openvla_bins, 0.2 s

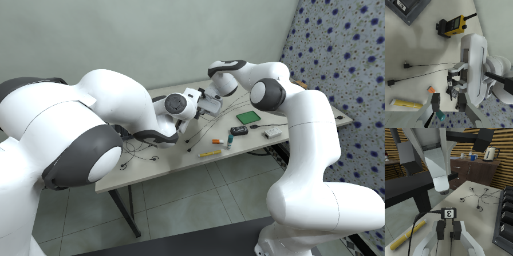R 13 -74 944, -56 68 -47, -82 -39 41, 13. L -9 -70 881, 17 3 99, 41 -91 -4, 26. Camera 760, 0 -73 -68

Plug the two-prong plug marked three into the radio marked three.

128 128 128 128 128 128 0 130 128 135 124 126 118 83
